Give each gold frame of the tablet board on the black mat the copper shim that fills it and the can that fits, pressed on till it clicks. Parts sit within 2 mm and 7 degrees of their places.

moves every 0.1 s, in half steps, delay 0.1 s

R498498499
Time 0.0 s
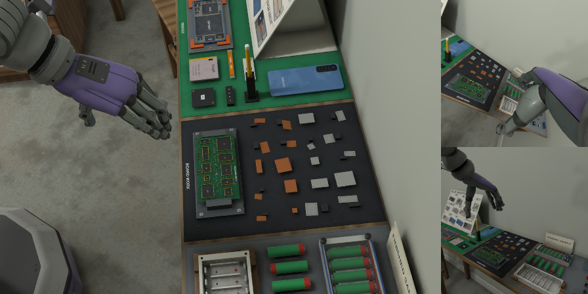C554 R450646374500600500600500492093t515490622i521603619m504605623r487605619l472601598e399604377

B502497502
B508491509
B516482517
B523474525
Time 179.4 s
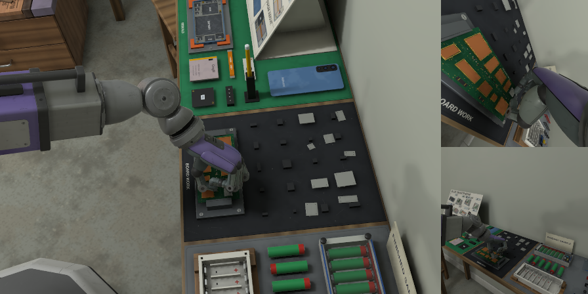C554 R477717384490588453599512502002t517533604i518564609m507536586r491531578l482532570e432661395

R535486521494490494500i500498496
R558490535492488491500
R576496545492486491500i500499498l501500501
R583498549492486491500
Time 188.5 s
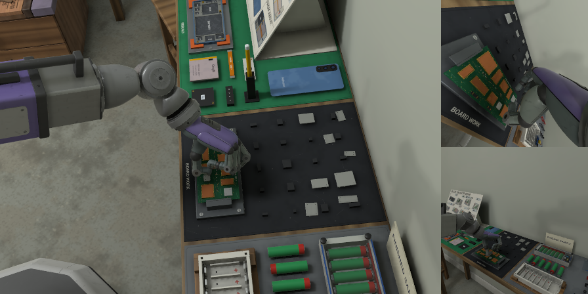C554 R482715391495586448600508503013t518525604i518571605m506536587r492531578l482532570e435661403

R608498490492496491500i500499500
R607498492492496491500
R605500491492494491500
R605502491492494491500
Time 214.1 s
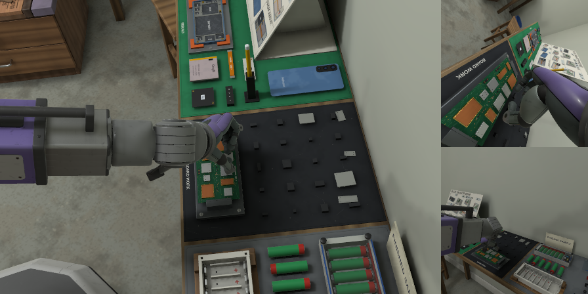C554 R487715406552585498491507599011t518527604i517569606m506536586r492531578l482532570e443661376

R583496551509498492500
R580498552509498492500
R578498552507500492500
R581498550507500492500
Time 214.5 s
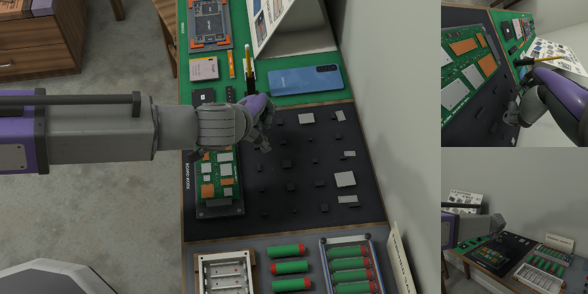C554 R505715418556583503490503600011t518527604i517569606m506536586r492531578l482532570e459664384

R581500550509500492500
R577502549509500492500
R561506538508500494500
R544508526506500494500
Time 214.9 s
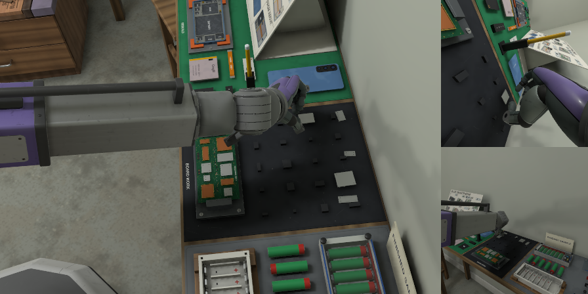C554 R519716428559580507490498600011t518527604i517569606m506536586r492531578l482532570e470666390

R521508513
R505504504503500497500
hold
hold
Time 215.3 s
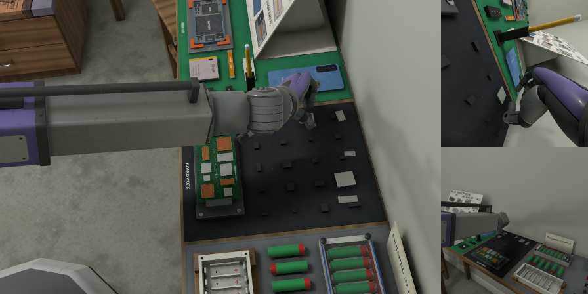C554 R524717430561579509490496599011t518527604i517569606m506536586r492531578l482532570e475670392

R499512497
R499522497
R498524499
R498520499
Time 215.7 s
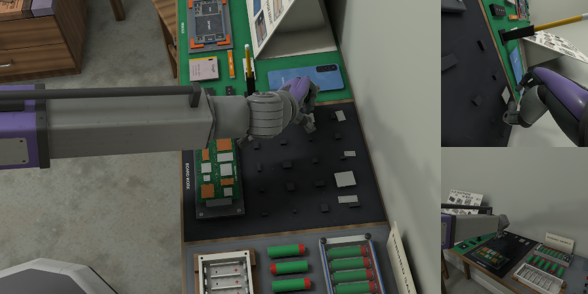C554 R524721430561579509490496599011t518527604i517569606m506536586r492531578l482532570e475673392

R498516499
R499510497
hold
hold
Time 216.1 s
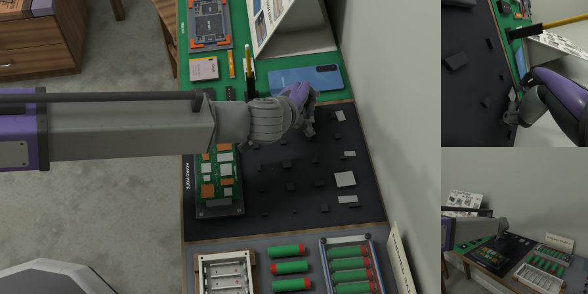C554 R524724430561579509490496599011t518527604i517569606m506536586r492531578l482532570e475675392

hold
R498498499t500501500i501496499
Rt500503500i501495499
Ri501495499
Rt500503500i501495499
Rt500503500i500495499
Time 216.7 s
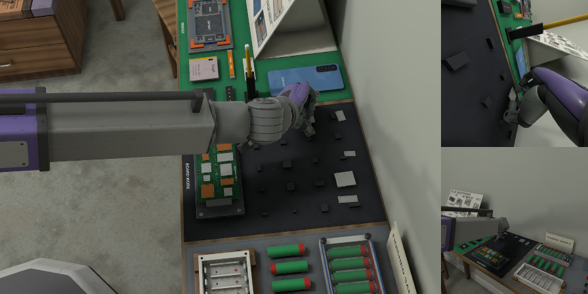C554 R524724430561579509490496599006t518529604i518564605m506536586r492531578l482532570e475675392

Rt500498500i500495499
Rt500501499i500498499
Rt500503498i500498498m500499496r500499497l501500498
Rt500504498m500498496r500499496l501499496
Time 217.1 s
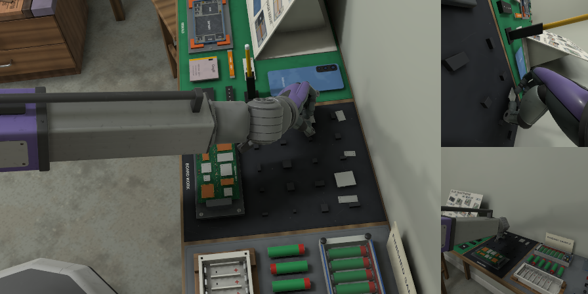C554 R524724430561579509490496599005t518529604i518562605m506536586r492531578l482532570e475675392

R499496497t500504498i501496498m500498496r500499496
R499492497m500498496r500499496l501499496
R498490499m500498496r500499496l501500497
R498482499500502500500t500502499m500499496r500499496l501500497
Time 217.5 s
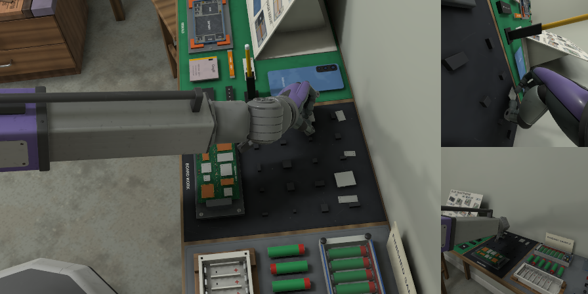C554 R524723430561579509490496599003t518531604i518564605m506533580r492529572l483531564e475675392

R497468497500506500500t500501499r500500497l501500499
R488460490500516500500m500501499
R478462483500528500500
R467474473500534500500l500500501
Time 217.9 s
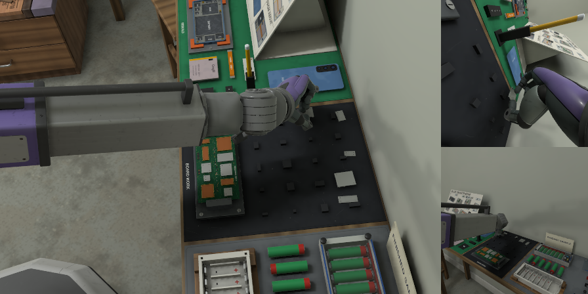C554 R521716428561579502502496600003t518531604i518563605m506533578r492529570l483531562e470668393

R459488464501536498500
R454496460501538498500
R450498459500538500500
R450498459500538500500
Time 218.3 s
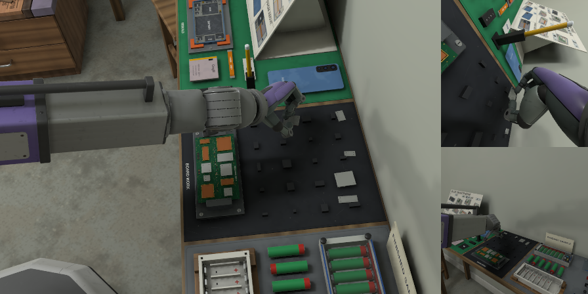C554 R514715421560579488526495597003t518531604i518563605m506534578r492529570l483531563e458667393

R451498457500538500500
R451498457500538500500
R452498460500538500500t500502499
R451498462500538500500m500500499r500500498l501500500
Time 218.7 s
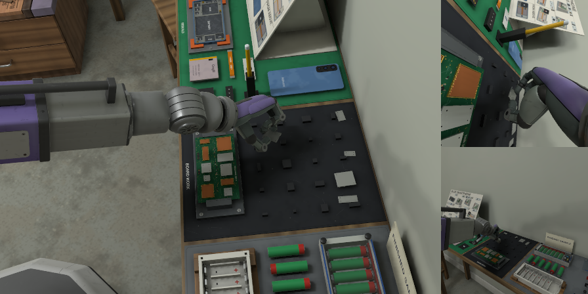C554 R503715412555579472551495586003t518531604i518563605m506534578r492529570l483531563e443666393

R452500460500538500500r500500497
R451500457498538499500m500500498l501500499
R452498458498538499500
R452498458500540500500
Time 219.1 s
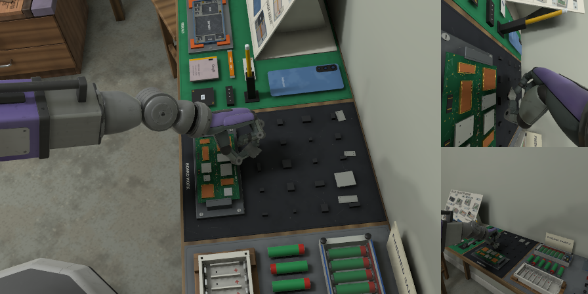C554 R491715402544579457574494566003t518530605i518563605m507534576r492529569l483530561e428666394

R452498458500540500500
R452498458498540499500
R452500458497538501500
R451500457497538501500
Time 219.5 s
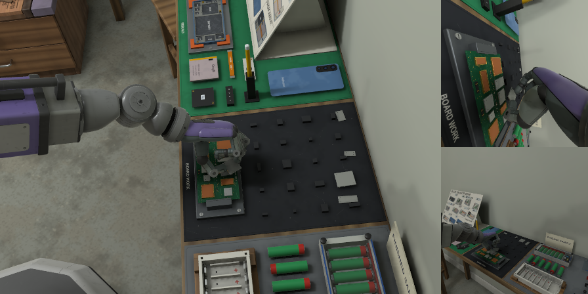C554 R481715393531579447590494543003t518530605i518563605m507534576r492529568l483530561e420665395

R451502455499540502500
R458504462500540500500
R467506471498540499500
R479510481497532501500
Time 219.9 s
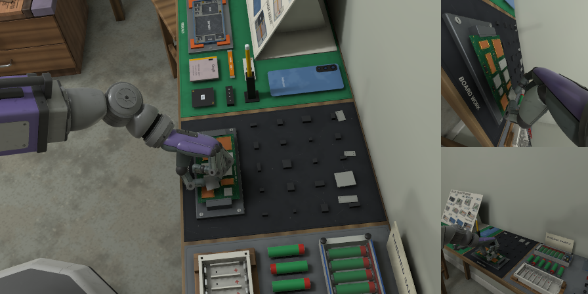C554 R472715386518579441598493520003t518530605i518563605m507534576r492529568l483530561e416665396

R490514491
R499514497t499502498
R501508498m500500501r499500500l501501502
R501504498m500500502
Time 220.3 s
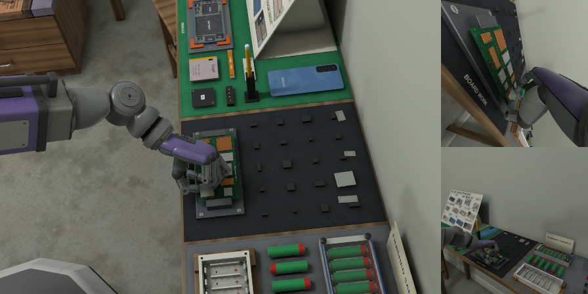C554 R470718384511579439599494510003t517531605i518563605m507534576r492529569l483531561e416668399

hold
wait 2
R498500499t500501499i500498499r500500499l500500501
R498502499501500503500t501500500i500499500r500500499l500500499
R501494498509500511500t500499500i500501500r500500499l501500500
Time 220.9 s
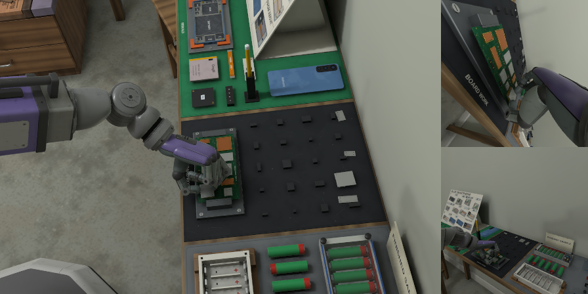C554 R470719384511579439599494510003t517531605i518563605m507534577r492530570l482531562e417668399

R499488496515500519500r499500500l501500500
R489488495519502525500t500498500i500502500r500500501l500500501
R478494495521502526500t500499500m500501503r500501503l500500504
R482502497515500517500m500501505l500501506
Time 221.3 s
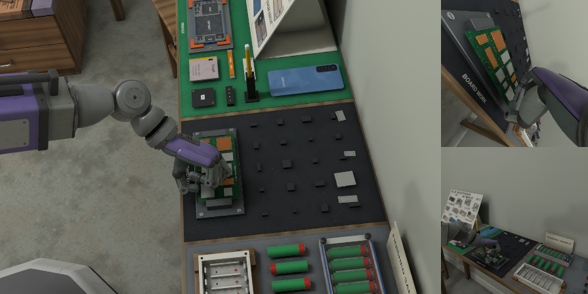C554 R468717384498586448599508509005t518529605i518565605m507534578r492530570l482531562e420661394

R492508500506500506500m500501506r500501503l500501506
R498514499m500501505r500501503l500501505
R501518498m500501503r499501503l500501502
R499520497i500501501m500501503l500501502
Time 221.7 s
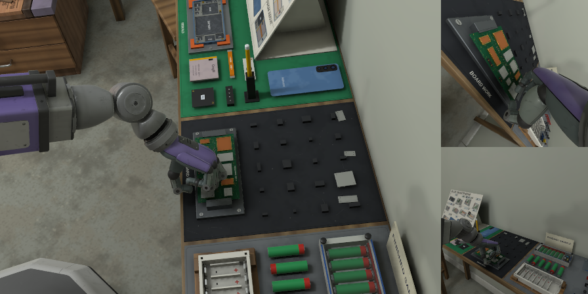C554 R466719384494588452599512510006t518529605i518565604m507535584r492531575l482531568e421661393

R498524499i499502502r500500502
Ri499503504
Rl501500501
Ri499504506
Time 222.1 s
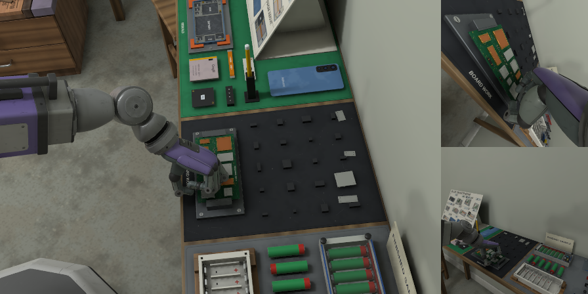C554 R467720384495588453599511510006t518529605i519564601m507536586r492532578l481532570e421662393

Ri499504507
R496518501t500498499i498508507
R496504501t499494499i497513507
R497490501t499494500i497516507m500501500
R501484498i497516505
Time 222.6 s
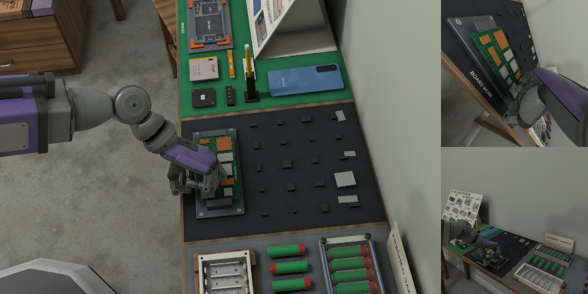C554 R466719384495588453599511510011t517525604i518567605m507536587r492532578l482532570e420661393

R505484497i498512502
R520486496496500499500i500498498
R539488495495500496500i501493497
R565492493494500494500i501493497
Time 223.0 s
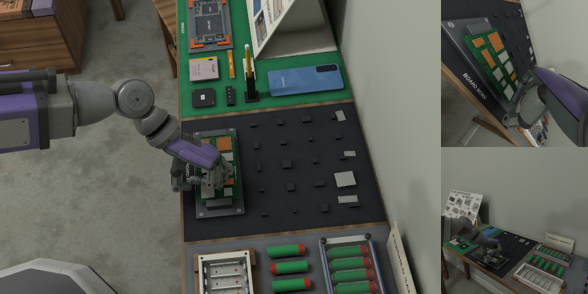C554 R469716384495587451599511510020t517522604i516579608m507536587r492532578l482532570e422659393

R584498493494502494500
R592500493495502494500
R593500491496500492500
R593498491494500492500i500499500
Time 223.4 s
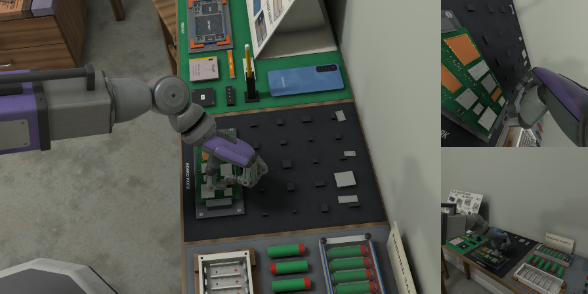C554 R490715382498585448599507508018t517522604i517574605m507536587r492532578l482532570e441661395

R590498493494500494500
R592498493494500494500
R593500491494500492500
R593498491494500492500
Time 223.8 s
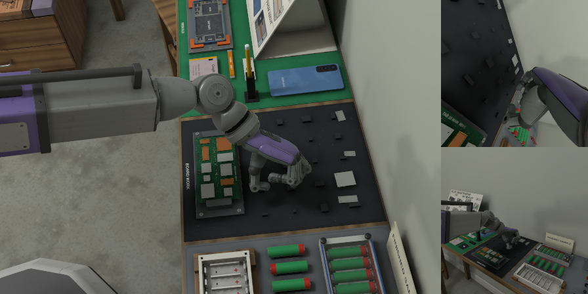C554 R510715381501583444600503507017t517522604i517573605m507536587r492532578l482532570e459664397

R593498491496500492500
R591502491494500492500
R587506491494502492500
R571512495494502494500
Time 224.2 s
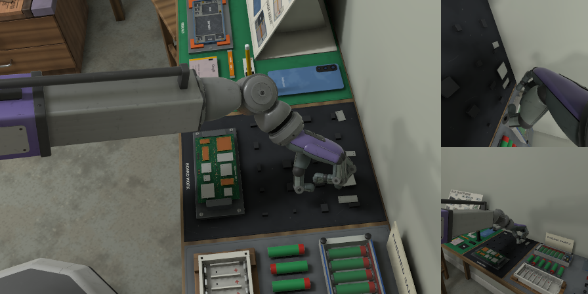C554 R530716379504580440600499506017t517522604i517573605m507536587r492532578l482532570e477667398

R547516496495500494500
R522512496497500495500
R505506497
R498502499
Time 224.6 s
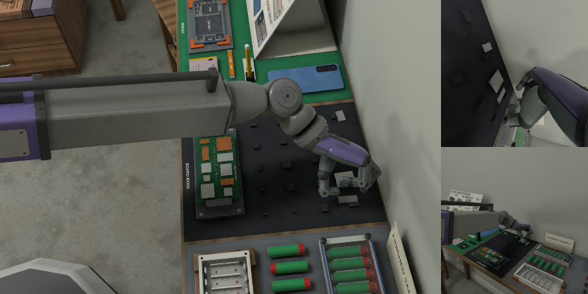C554 R537719379506579438600497506017t517522604i517573605m507536586r492532578l482532570e483671399

hold
hold
hold
R498510499
R498524499
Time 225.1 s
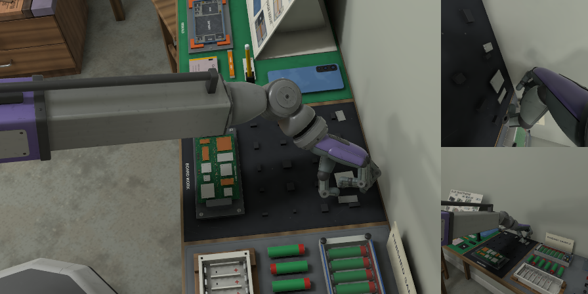C554 R537719379506579439600496506017t517522604i517573605m507536586r492532578l482532570e482671399

R498528499
R498522499
R498514499
R499510497
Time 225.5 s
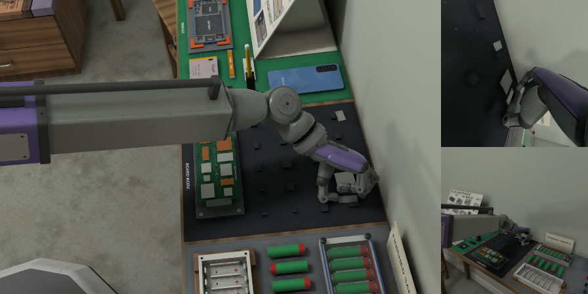C554 R537724379506579439600496506017t517522604i517573605m507536586r492532578l482532570e483676399

hold
R499502497
hold
Rt502499501
Rt502501500i501498500
Rt502505500i501495500
Ri501495500
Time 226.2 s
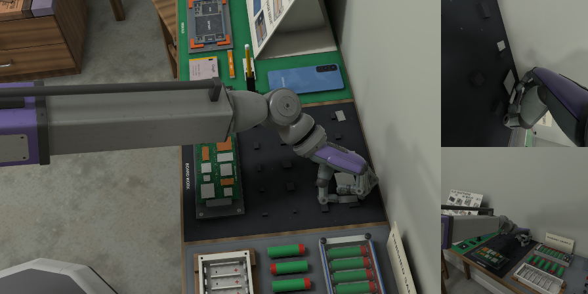C554 R537725379506579439600497506017t516523604i517573606m507536586r492532578l482532570e483677399

Ri500495500
Ri500495499
Ri501495499
Rt501498500i501495499
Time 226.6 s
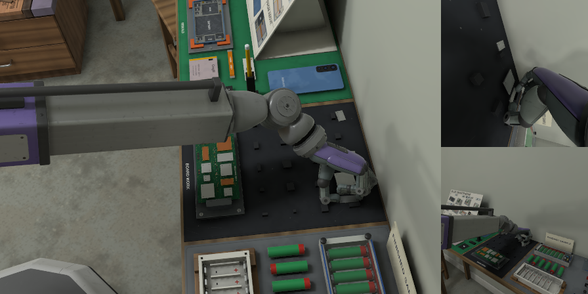C554 R537725379507579439600496506012t517526604i517568606m507536586r492532578l482532570e483677399

Rt501500500i501497499
Rt501502499i501496498m500498496r500499496l501500497
Rl501499496
R496500499t501503499m500498496r500499496
R499496497i501495498m500498496r500499496l501499496
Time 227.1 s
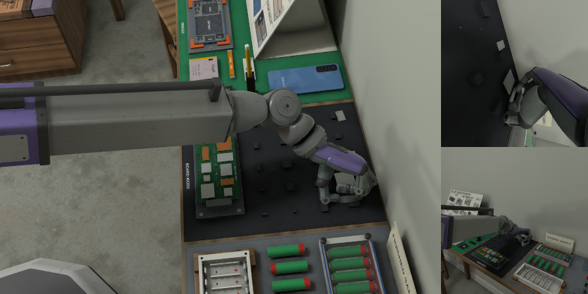C554 R537725379506579439600496506010t517526604i518569605m507535583r492531574l482531566e483677399

R499488497500498500500m500498496r500499496
R496470499500494500500m500499496r500499496l501500497
R491454501500490500500t499502500i500496499r500500496
R479450506500478500500t499502499r500500498l501501500
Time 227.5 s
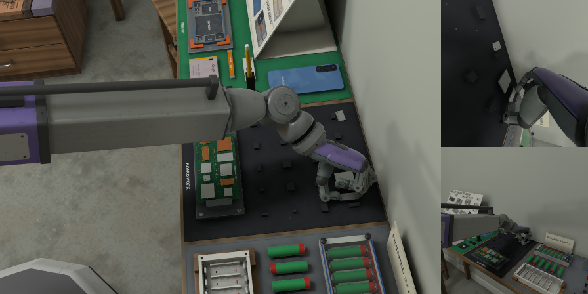C554 R536720379509579439599497510009t518526604i518568605m507533578r492530570l483531562e481672398

R465462512501468498500
R451478516501462498500m500501500
R442490519500462500500
R437498522500462500500
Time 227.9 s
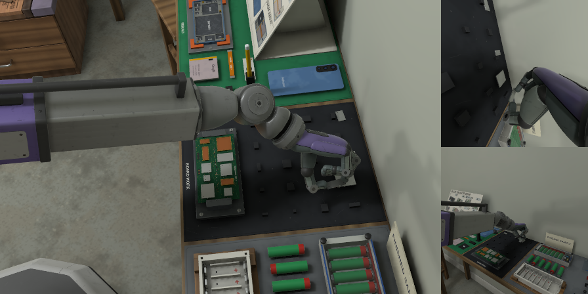C554 R529715383523578442595496532010t517526604i517568606m507533577r492530570l483531562e471667394

R437500522501462498500
R437500522502462501500i501495498
R436500524502460501500m500500499r500500498
R437500522502460501500l501500500
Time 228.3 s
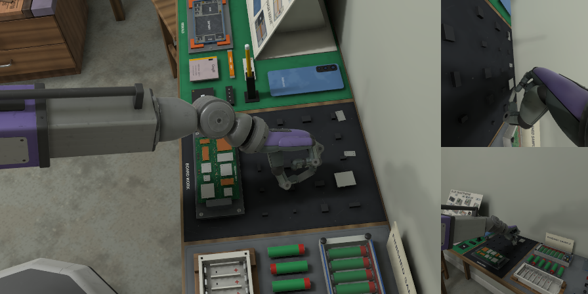C554 R516715388538578451582496557010t517526604i517568606m507534577r492530570l483531562e454667389

R437500522502462501500m500499499r499500497
R437498522502462501500m500499499
R436500524502462501500
R438500525502462501500
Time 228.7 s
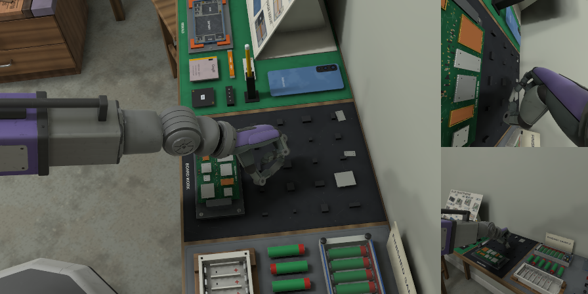C554 R503715393551578464563495578009t517526604i517568606m507533576r492530569l483531562e441666383

R438500525502460501500
R438500525502460501500
R438500525502460501500
R438500525502460501500
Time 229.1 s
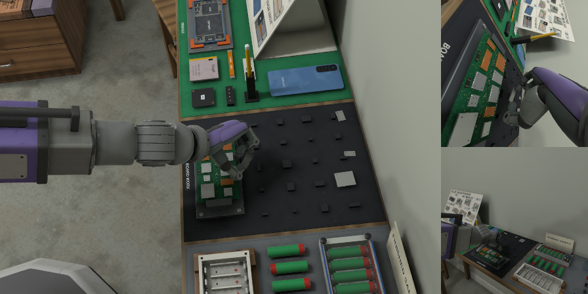C554 R490715399559578480538495592009t517526604i517568606m507533576r492530569l483531562e430665378

R438500525501460503500
R438500525501460503500
R440502523502460501500
R450506520502460501500
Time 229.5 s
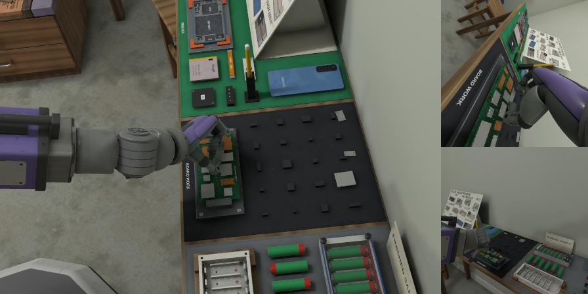C554 R477715405562578497511495599009t517526604i517568606m507533576r492530569l483531562e423665375

R466510515503464503500
R483514507501476503500
R495514503501490503500
R498510499r500500498l501500500
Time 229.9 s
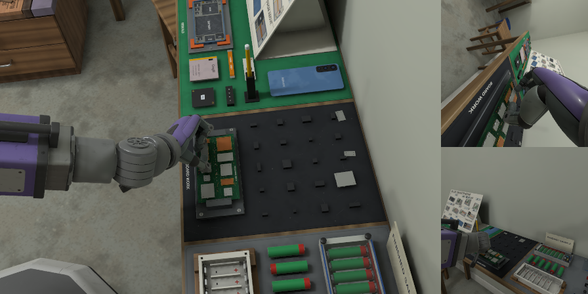C554 R471718408561578511490494599009t517526604i517568606m507533576r492530569l483531562e423667372

R501506498i501496498m500500501r500500499l501500501
hold
Rm500501502r500500501l501500502
R498500499
hold
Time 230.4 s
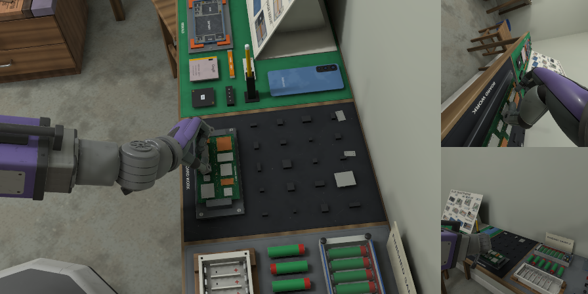C554 R471719408561579511490494599009t517526604i518568606m507533577r492530569l483531562e424668372

hold
Rt500502499i500497499
Ri500499500m500500501l500501502
R500500500t501500500i499502501m500501503r499501503l500501504
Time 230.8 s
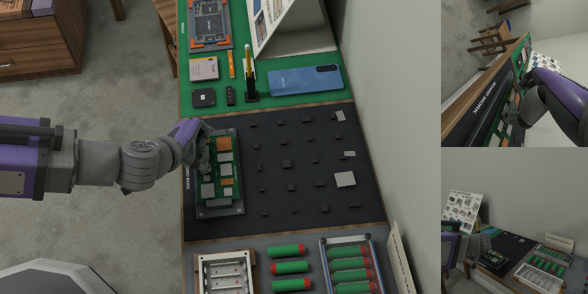C554 R471719408561579511490494599007t517527604i518564604m507534578r492530570l483531563e423668371

R499498502494500505500t500498500i499505501m499502507r499502504l500501506
R499490502486500512500i499506501m499502507r499502504l500501506
R502486492478500518500r500501503
R506490475473500521500m500501503
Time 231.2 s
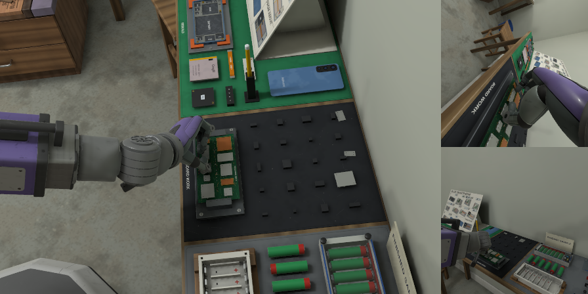C554 R470718408556583506489500599012t517526604i517569605m506536585r491532576l482532568e426664374

R505498472478502518500r500499501l500501502
R502504482489502509500
R500512494
R500516500
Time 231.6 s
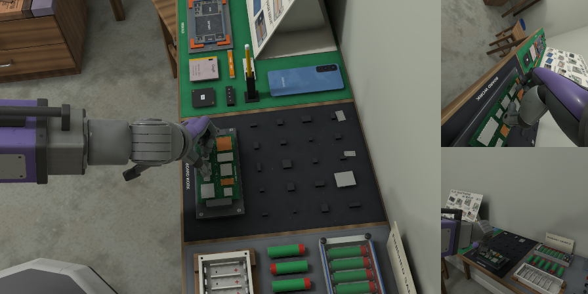C554 R471718403548588495490512599013t517525604i517570605m506536587r491531578l481532570e430661375

R498518499i500500501
R499522497
R499524497
Ri499502503
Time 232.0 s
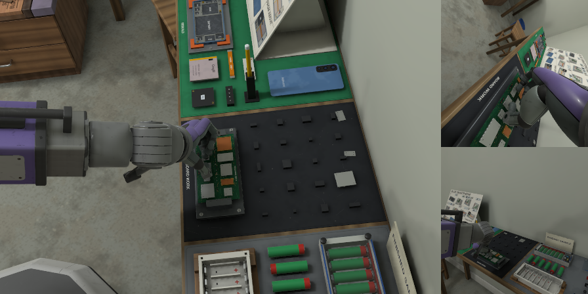C554 R471719404548588495490510599012t517525604i518569602m506536587r491531578l481532570e430662375

Ri499503505
hold
Ri499504506
R497512495t500499500i499506506
R497496495i499506506
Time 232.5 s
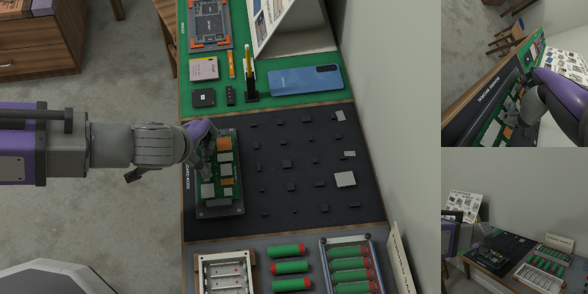C554 R471719404547588496491510599012t517525604i518568603m506536587r491531578l481532570e430662375

R499488497t500499500i499506505
R500484500
R513484498499498497500
R533486494502498494500i500498497
